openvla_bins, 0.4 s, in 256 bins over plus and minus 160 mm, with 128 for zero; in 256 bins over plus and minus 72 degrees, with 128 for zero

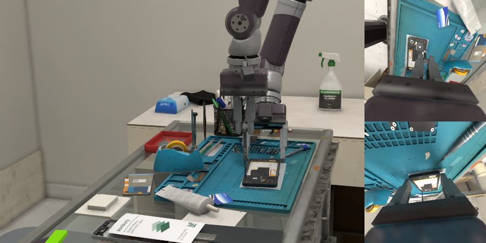R 193 79 1428, -9 93 -36, 98 2 -19, 74. L 133 12 1289, 4 96 26, -98 -2 20, 14. Base. Camera 486, -3 -96 -26

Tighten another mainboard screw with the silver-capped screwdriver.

128 128 128 128 128 128 184 129 127 127 130 185 143 0 128 128 128
